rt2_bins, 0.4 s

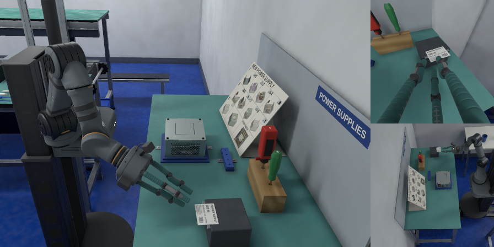R 443 -428 98, 84 -30 -44, 2 -81 58, 32. Base. Camera 400 -1067 688, 5 87 -48, 100 -4 3

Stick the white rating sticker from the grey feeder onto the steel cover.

0 145 120 123 128 130 126 191 128 128 128
